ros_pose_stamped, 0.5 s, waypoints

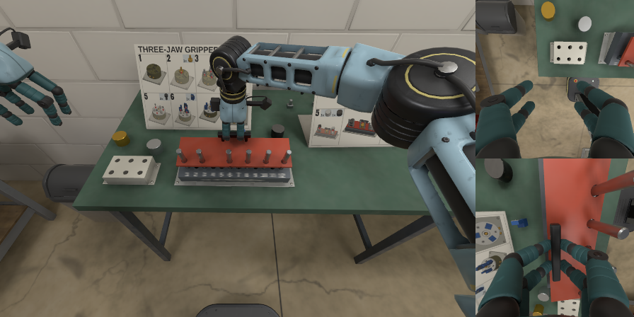R 560 12 154, 12 0 -99, -99 2 -12, 7, tips 19 -10 129, 19 13 131, -19 13 131, -19 -10 130. L 474 413 289, 1 0 -100, 0 -100 0, 64, tips 18 40 131, 19 -40 131, -19 -40 131, -19 40 131. Base. Head 0 50. Camera 133 2 553, 64 0 -77, 0 -100 0
right_pose: {position: {x: 0.5597, y: 0.0120, z: 0.1544}, orientation: {x: -0.697, y: 0.714, z: -0.043, w: 0.042}}
right_gripper: {position: 0.0066}
right_thumb: {thumb_x: 0.0186, thumb_y: -0.0101, thumb_z: 0.1295}
right_index: {index_x: 0.0186, index_y: 0.0127, index_z: 0.1309}
right_middle: {middle_x: -0.0186, middle_y: 0.0131, middle_z: 0.1310}
right_ring: {ring_x: -0.0186, ring_y: -0.0097, ring_z: 0.1296}
left_pose: {position: {x: 0.4741, y: 0.4129, z: 0.2890}, orientation: {x: -1.000, y: 0.002, z: -0.003, w: 0.000}}
left_gripper: {position: 0.0635}
left_thumb: {thumb_x: 0.0184, thumb_y: 0.0398, thumb_z: 0.1310}
left_index: {index_x: 0.0186, index_y: -0.0399, index_z: 0.1311}
left_middle: {middle_x: -0.0186, middle_y: -0.0399, middle_z: 0.1309}
left_ring: {ring_x: -0.0186, ring_y: 0.0399, ring_z: 0.1311}
base: {forward: 0.0000, left: 0.0000, turn_left: 0.000}
head: {pan: 0.000, tilt: 0.871}

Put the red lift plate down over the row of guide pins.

right_pose: {position: {x: 0.5691, y: 0.0117, z: 0.1196}, orientation: {x: -0.698, y: 0.713, z: -0.047, w: 0.042}}
right_gripper: {position: 0.0000}
right_thumb: {thumb_x: 0.0186, thumb_y: 0.0149, thumb_z: 0.1158}
right_index: {index_x: 0.0186, index_y: -0.0328, index_z: 0.0852}
right_middle: {middle_x: -0.0186, middle_y: -0.0335, middle_z: 0.0852}
right_ring: {ring_x: -0.0186, ring_y: 0.0295, ring_z: 0.1008}
left_pose: {position: {x: 0.4737, y: 0.4123, z: 0.2894}, orientation: {x: -1.000, y: 0.002, z: -0.003, w: 0.001}}
left_gripper: {position: 0.0639}
left_thumb: {thumb_x: 0.0184, thumb_y: 0.0396, thumb_z: 0.1309}
left_index: {index_x: 0.0186, index_y: -0.0405, index_z: 0.1308}
left_middle: {middle_x: -0.0186, middle_y: -0.0403, middle_z: 0.1309}
left_ring: {ring_x: -0.0186, ring_y: 0.0405, ring_z: 0.1310}
base: {forward: -0.0001, left: -0.0001, turn_left: 0.000}
head: {pan: -0.009, tilt: 0.871}
